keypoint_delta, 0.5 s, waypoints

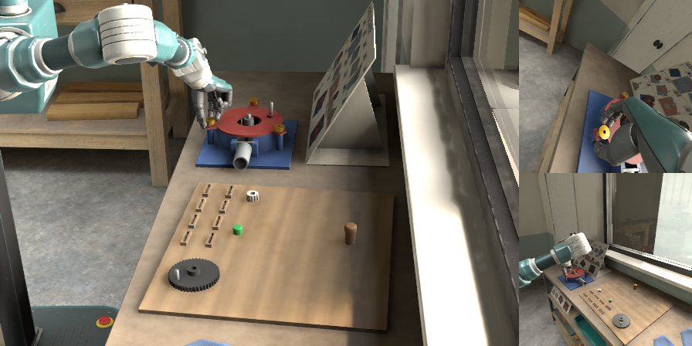R -143 830 1818, -1 100 1, 46 -1 89, 33, tips 15 22 124, 24 70 125, 6 71 125, -10 40 66, -21 39 60. Base. Camera 906, -1 47 88, 100 3 0

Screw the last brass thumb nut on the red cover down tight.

R503499499531501492467500511t500500500m500500500r500500500l500500500 B500500500
